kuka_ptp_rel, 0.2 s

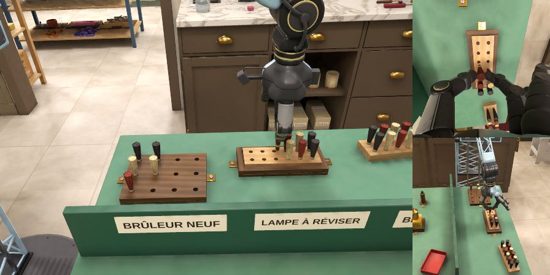R joints 6 58 15 77 -11 46 -78, 864 71 126, 0 8 -100, 3 100 8, 15, tips 0 -21 176, 30 116 164, 0 17 178, -30 112 167. Torso joints 671. Base. Camera 746 -587 574, -7 81 -59, 100 6 -4

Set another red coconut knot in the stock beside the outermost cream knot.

PTP_REL {A1 -0.13, A2 1.26, A3 -0.17, A4 -0.43, A5 -0.19, A6 -0.79, A7 0.01}
GRIP(0.0)
